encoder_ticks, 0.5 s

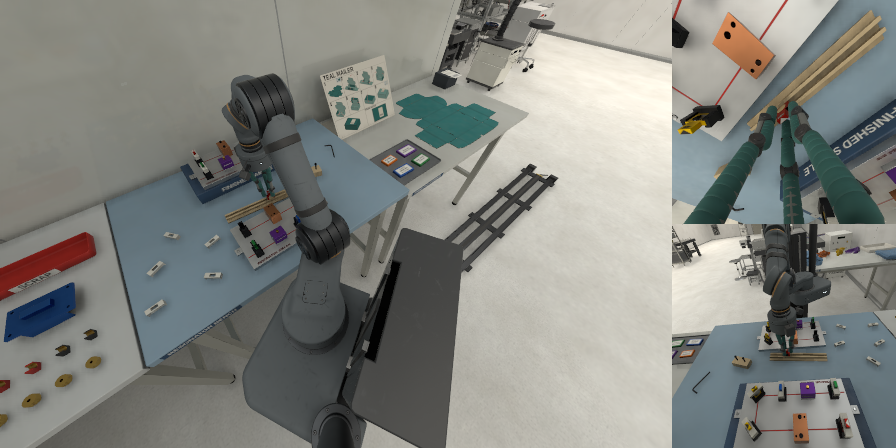R joints 73 -42 29 97 -17 63 -13, 429 -349 50, 0 -1 -100, 57 82 0, 22. Torso joints 701. Base. Camera -32 101 665, 22 -54 -81, -92 -38 0
2884,1568,2376,3150,1850,2770,1897,22,701,0,0,2048

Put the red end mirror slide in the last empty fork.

2884,1568,2377,3150,1851,2768,1897,0,701,0,0,2048
